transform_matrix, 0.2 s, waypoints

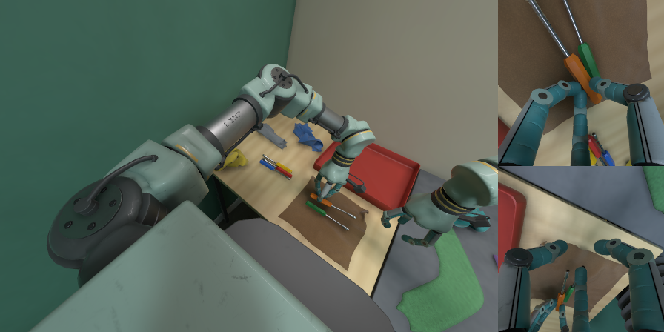R 493 -177 105, 0 0 -100, -99 16 0, 40, tips 0 -28 147, 24 14 147, -24 14 146. L 490 40 50, -29 -3 -96, -95 -10 29, 8, tips 0 21 146, 6 -5 147, -5 -5 147. Base. Camera 86 48 590, 49 41 -77, 64 -77 0
right matrix: -0.157 -0.988 0.002 0.493 -0.988 0.157 -0.002 -0.177 0.001 -0.002 -1.000 0.105; gripper: 0.040; thumb: 0.000 -0.028 0.147; index: 0.024 0.014 0.147; middle: -0.024 0.014 0.146
left matrix: 0.104 -0.951 -0.292 0.490 -0.995 -0.098 -0.035 0.040 0.005 0.294 -0.956 0.050; gripper: 0.008; thumb: 0.000 0.021 0.146; index: 0.006 -0.005 0.147; middle: -0.005 -0.005 0.147
base: 0.000 0.000 0.000

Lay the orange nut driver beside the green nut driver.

right matrix: -0.157 -0.988 0.002 0.492 -0.988 0.157 -0.003 -0.177 0.002 -0.002 -1.000 0.105; middle: -0.024 0.014 0.147
left matrix: -0.020 -0.956 -0.292 0.490 -1.000 0.019 0.007 0.036 -0.001 0.292 -0.957 0.047; gripper: 0.000; thumb: 0.000 0.015 0.145; index: 0.000 0.000 0.143; middle: 0.002 0.001 0.143
